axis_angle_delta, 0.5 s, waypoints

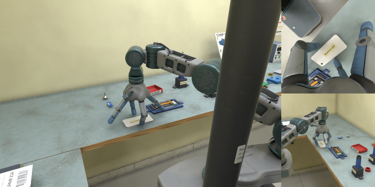R 436 164 26, 0 0 -100, 100 10 0, 65, tips 0 -43 157, 119 0 143, 0 41 157, -119 0 143. Base. Camera -247 356 465, 87 -26 -42, -30 -95 -3

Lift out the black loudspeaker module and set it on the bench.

position: 1.4 -2.2 2.0; gripper: 5.0; thumb: 0.0 1.0 -0.1; index: 0.5 0.0 -0.5; middle: 0.0 -0.9 -0.1; ring: -0.5 0.0 -0.5
base: 0.0 0.0 0.0
